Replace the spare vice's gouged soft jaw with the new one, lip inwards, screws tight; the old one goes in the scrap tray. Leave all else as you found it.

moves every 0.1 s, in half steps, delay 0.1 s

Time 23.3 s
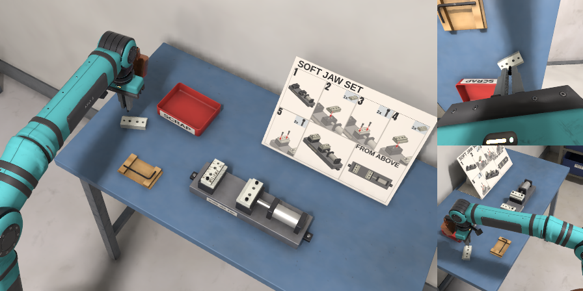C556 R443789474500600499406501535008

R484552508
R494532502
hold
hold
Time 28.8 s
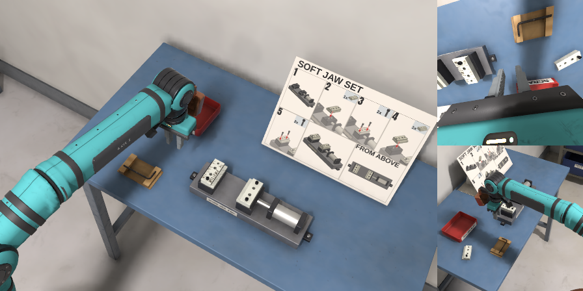C556 R488780432500600501413500549023

R597502408499508498500
R584506418
R571510432499504498500
R550512451
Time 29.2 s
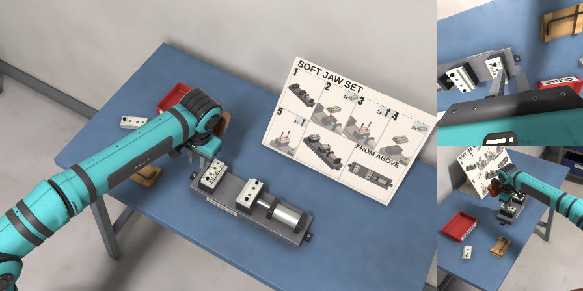C556 R503781418500600501415499552023

R530512469
R514508484
hold
hold
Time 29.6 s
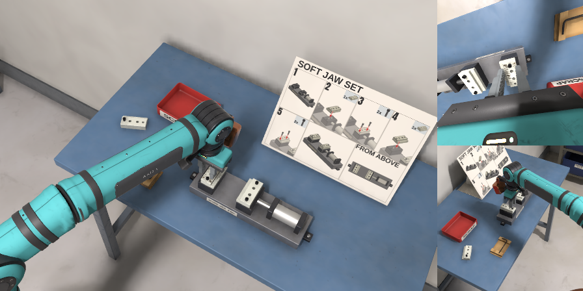C556 R507783414500600501415500553023

hold
hold
R497498499
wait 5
R496498500
hold
hold
hold
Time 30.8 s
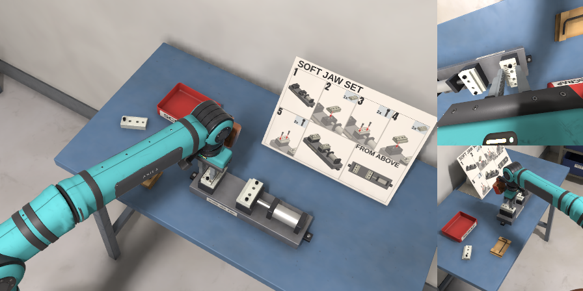C556 R507783414500600500415500553023

hold
R497504499
R497514499498502501500
R497526499
R498532501
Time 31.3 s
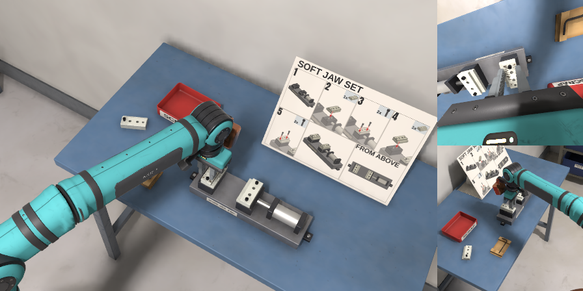C556 R507786414500600500416500553023

R498528501
R497520499
R497512499
hold
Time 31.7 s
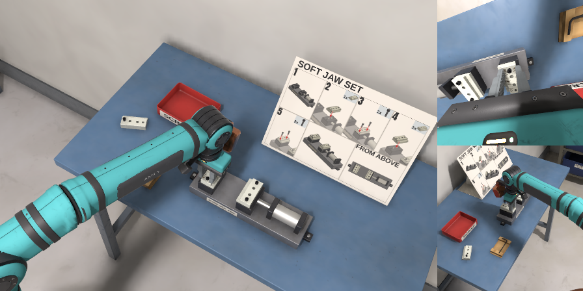C556 R507790415499600500416500554023

R499500498
hold
hold
hold
R497498499499500498476
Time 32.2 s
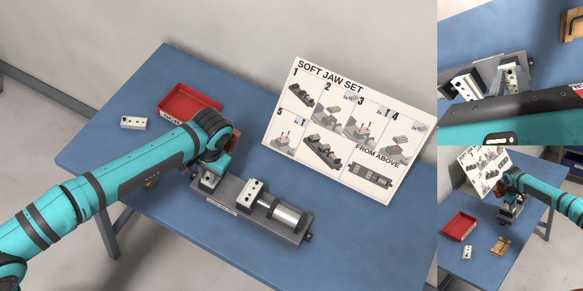C556 R507790414499600500416500554023

hold
hold
hold
R496496500500498500500
R496496500500484500500
